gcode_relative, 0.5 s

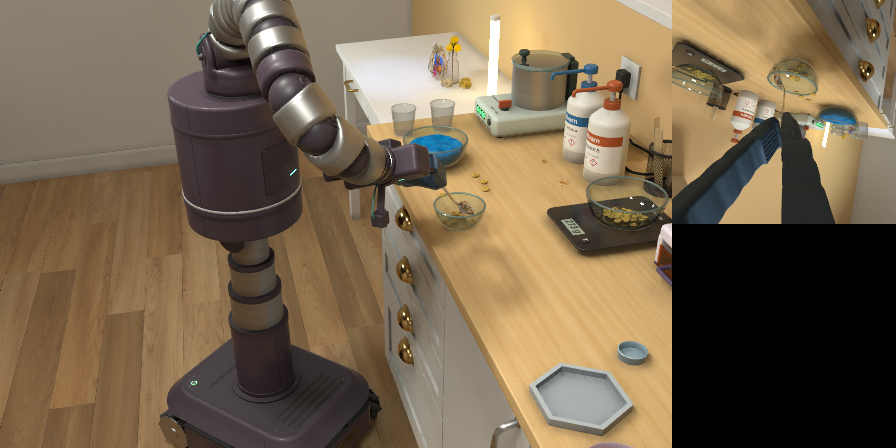R 601 -107 139, 11 86 -50, -92 -11 -39, 3. Camera 1255 -1300 831, -52 69 -50, 82 57 -5

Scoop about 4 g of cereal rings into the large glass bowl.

G91 G1 X-0.2 Y-7.7 Z-15.0 A6.3 B4.5 C-6.5 S0.0
